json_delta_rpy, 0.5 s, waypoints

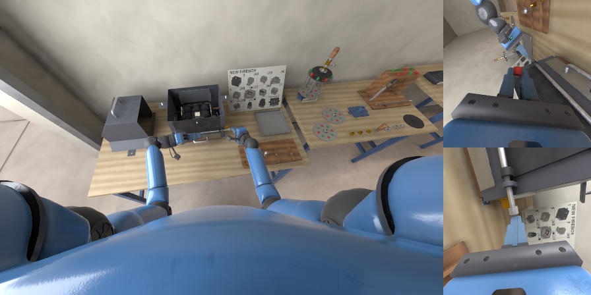R 639 -114 141, 83 28 -49, 50 4 87, 0. L 532 94 241, 31 -91 -26, 34 36 -87, 17. Base. Camera 95 -4 905, 48 -3 -88, -6 -100 0

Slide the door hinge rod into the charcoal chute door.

{"right": {"position": {"x": -3.9, "y": 34.3, "z": 0.0}, "rotation": {"roll": 0.0, "pitch": 0.0, "yaw": -0.6}}, "left": {"position": {"x": 0.0, "y": -0.2, "z": -0.7}, "grip": 0.00}, "base": {"forward": 0.7, "left": -0.3, "turn_left": 0.0}}
